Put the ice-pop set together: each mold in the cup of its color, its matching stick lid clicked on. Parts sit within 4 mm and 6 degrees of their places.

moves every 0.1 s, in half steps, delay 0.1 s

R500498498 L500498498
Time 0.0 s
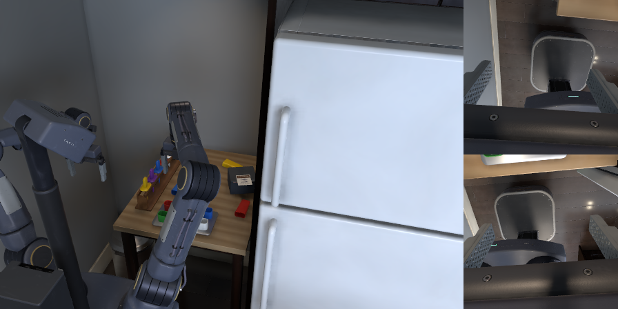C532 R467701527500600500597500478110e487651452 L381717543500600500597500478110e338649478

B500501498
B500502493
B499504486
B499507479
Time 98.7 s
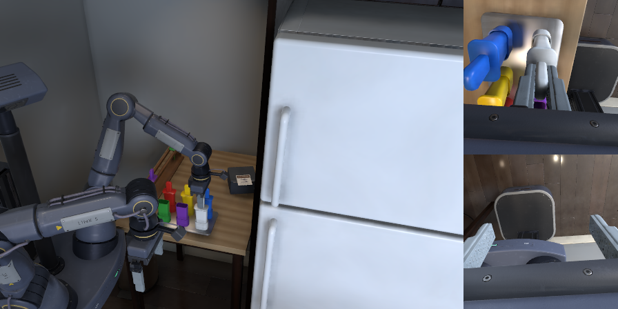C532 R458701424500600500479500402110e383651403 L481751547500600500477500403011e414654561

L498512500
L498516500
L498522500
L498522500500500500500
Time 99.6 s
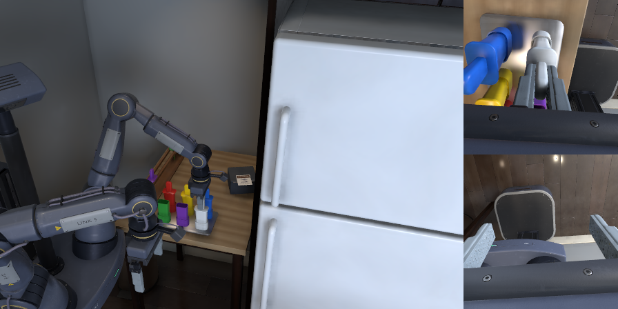C532 R458701423500600500479500402110e383651403 L481752546500600501477501403011e415655561

hold
L498498500
hold
hold
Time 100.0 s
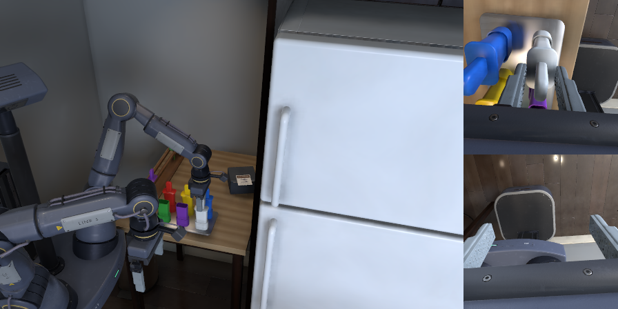C532 R458701424500600500479500402110e383651403 L481752547500600501477501403032e415655561

hold
L498468500
L494438504500498500500
L477424519500482500500
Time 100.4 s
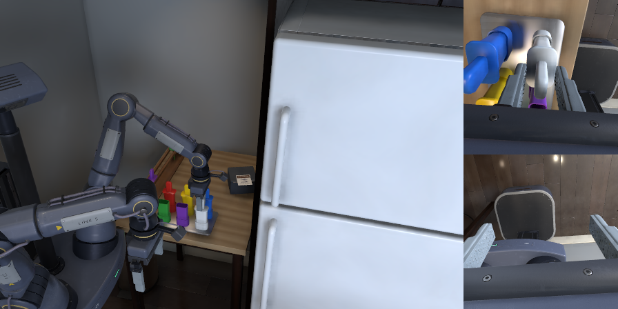C532 R458701424500600500479500402110e383651403 L481748547500600501477501403032e412653561

L454430540500466500500
L435450559500452500500
L425470571500442500500
L420486574500438500500
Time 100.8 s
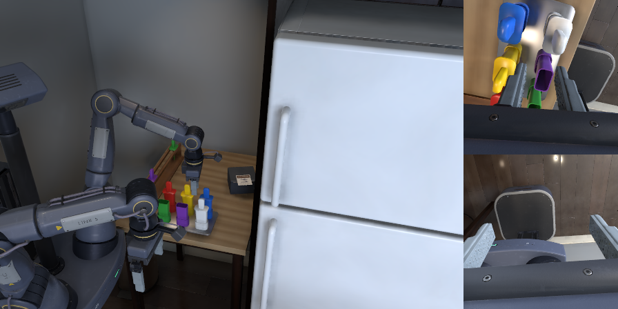C532 R458700424500600500479500402110e383651403 L471736556500600501504501400032e395649558

L422490574500438500500
L420494574500438500500
L420498574500438500500
L421502572500438502500
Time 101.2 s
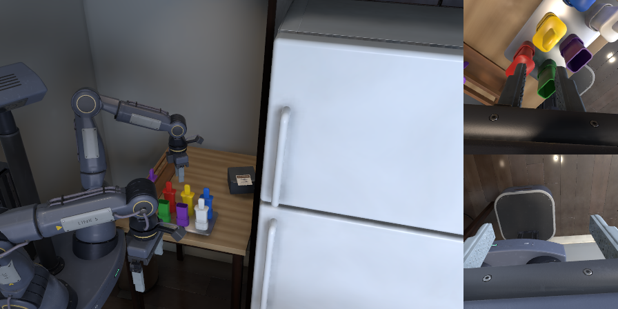C532 R458701424500600500479500402110e383651403 L457734570501600500543500410032e385648554

L420506574500438502500
L420512574500440500500
L422516572500440500500
L425524571500440500500
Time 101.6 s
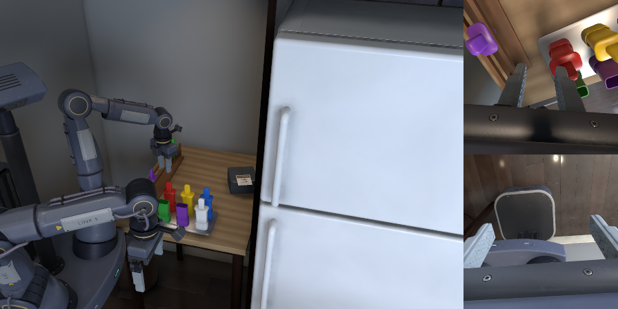C532 R458701424500600500479500402110e383651403 L438736587500600500581500442032e378647547

L429532567500444500500
L446540549500458500500
L464542532502474502500
L483528513502488500500
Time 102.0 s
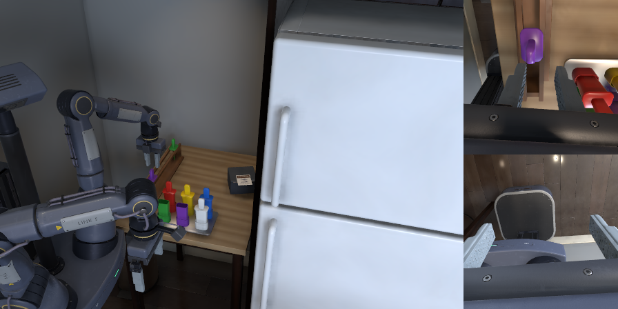C532 R458700424500600500479500402110e383651403 L426742599501600499596499472032e381646547

hold
L498498500500500500500
hold
hold
